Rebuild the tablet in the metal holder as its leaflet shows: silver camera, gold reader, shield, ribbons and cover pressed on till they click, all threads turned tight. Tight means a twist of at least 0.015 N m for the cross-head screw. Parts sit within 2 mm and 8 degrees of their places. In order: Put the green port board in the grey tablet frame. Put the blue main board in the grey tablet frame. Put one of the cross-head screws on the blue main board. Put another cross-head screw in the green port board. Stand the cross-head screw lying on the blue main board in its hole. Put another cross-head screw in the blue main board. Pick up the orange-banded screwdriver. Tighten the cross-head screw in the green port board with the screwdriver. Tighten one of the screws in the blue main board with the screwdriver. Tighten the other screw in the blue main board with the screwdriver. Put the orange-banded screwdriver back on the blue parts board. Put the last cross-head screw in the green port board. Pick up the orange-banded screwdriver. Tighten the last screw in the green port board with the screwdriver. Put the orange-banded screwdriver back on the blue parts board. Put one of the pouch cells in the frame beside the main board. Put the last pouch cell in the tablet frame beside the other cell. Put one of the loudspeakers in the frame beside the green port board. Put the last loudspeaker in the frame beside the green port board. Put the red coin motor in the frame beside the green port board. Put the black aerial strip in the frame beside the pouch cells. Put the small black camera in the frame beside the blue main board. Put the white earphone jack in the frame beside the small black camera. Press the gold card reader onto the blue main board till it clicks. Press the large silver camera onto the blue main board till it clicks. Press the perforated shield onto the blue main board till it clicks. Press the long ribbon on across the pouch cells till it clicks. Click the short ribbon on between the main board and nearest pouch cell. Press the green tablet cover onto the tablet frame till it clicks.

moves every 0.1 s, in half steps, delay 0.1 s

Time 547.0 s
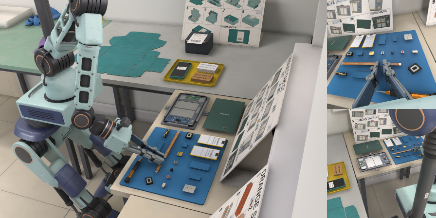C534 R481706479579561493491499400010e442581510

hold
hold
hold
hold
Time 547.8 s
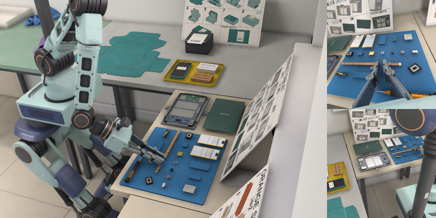C534 R481706479579561493491499400010e442581510

hold
hold
hold
hold
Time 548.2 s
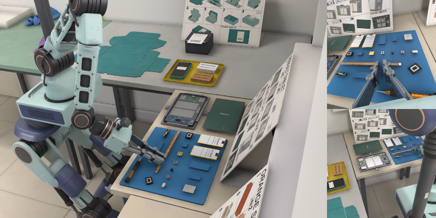C534 R481706479579561493491499400010e442581510

hold
hold
hold
hold
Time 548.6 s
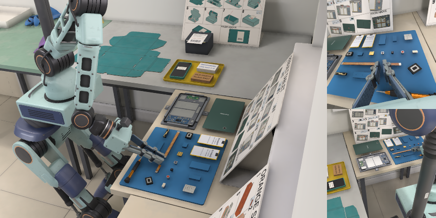C534 R481706479579561493491499400010e442581510

hold
hold
hold
hold
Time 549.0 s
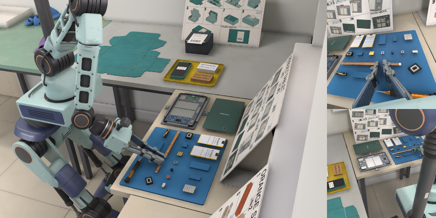C534 R481706479579561493491499400010e442581510

hold
hold
hold
hold
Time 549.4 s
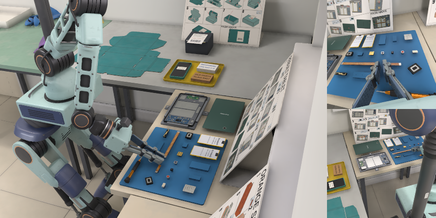C534 R481706479579561493491499400010e442581510

hold
hold
hold
hold
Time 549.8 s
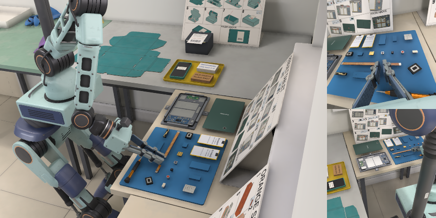C534 R481706479579561493491499400010e442581510

hold
hold
hold
hold
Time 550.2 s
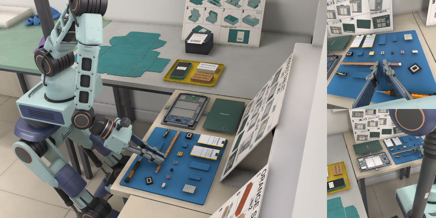C534 R481706479579561493491499400010e442581510

hold
hold
hold
R499496502
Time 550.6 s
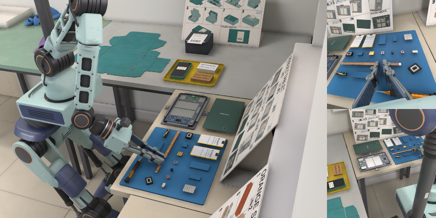C534 R481706479579561493491499400010e442581510

hold
R499496502
R503496504
R503496508
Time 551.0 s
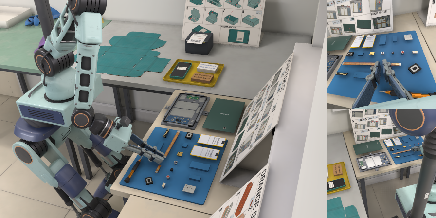C534 R481705480579561493491499400010e441580511

R503498508
R505500504
hold
hold
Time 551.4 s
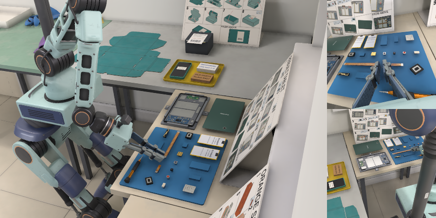C534 R482705481579561493491499400010e441579512

hold
hold
hold
hold
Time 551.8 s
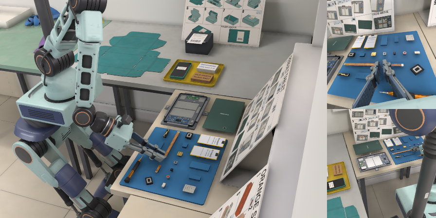C534 R482705481579561493491499400010e441579512

R501494498500500504503
R502490496502502510503
R504492497502506519503
R504496495504510529495
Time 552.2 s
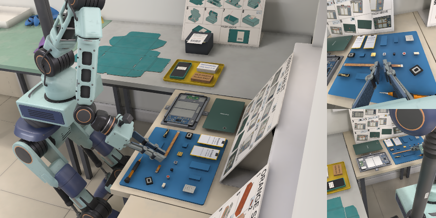C534 R482703480575565492490500401013e439575517

R505496498504510533500
R506496496504510533500
R505498498507512532500
R506498496507512532500
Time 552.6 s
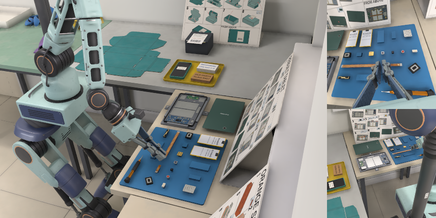C534 R483703480557581490482500402006e434568528

R507498495507510532500
R510498494507510532500
R507500495507512532500
R506500496508512533500
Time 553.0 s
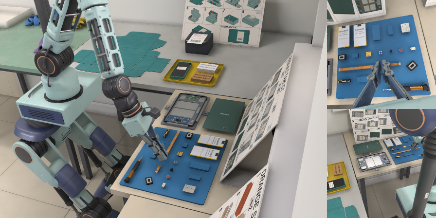C534 R485702479536593491475501403006e438568534

R504502495508512533500
R503502495509512531500
R503502495509512531500
R503502495510510529500
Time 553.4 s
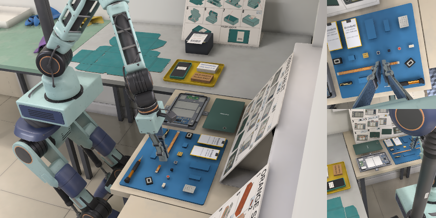C534 R486702478512599496466500406006e452577542

R503502499506506519500
R500502500
hold
hold
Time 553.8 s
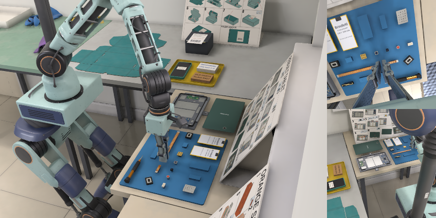C534 R487702478500600500463500407006e456581542

hold
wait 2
R500502500e504496495
Re510490494
Re513486491
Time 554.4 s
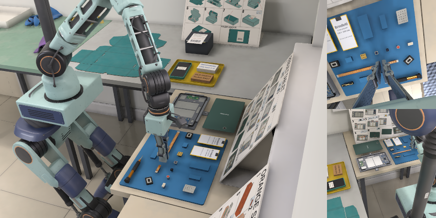C534 R487702478501600500463500407006e457580542

Re514484489
Re514482489
Re515480487
Re515480487
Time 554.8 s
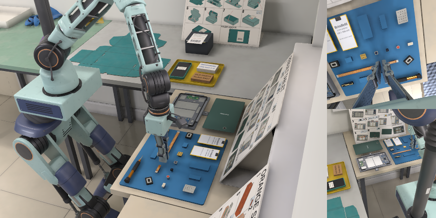C534 R487703478500600500463500407006e460576540

Re512482488
Re510484489
R500498500e509484491
Re508488493
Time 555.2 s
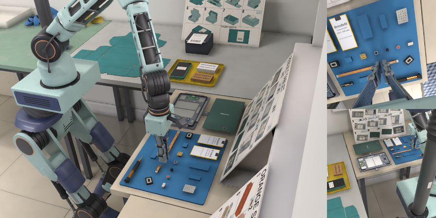C534 R487703478500600500463500407006e463572537

R498498499e505492494
Re504496497
hold
hold
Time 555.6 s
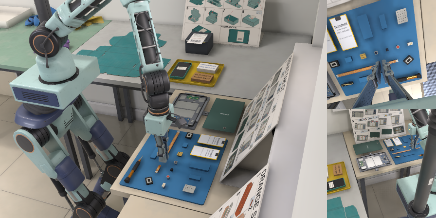C534 R487702477501600500463500407006e464571536

R502500501
R502506501
R502512501
R502514501
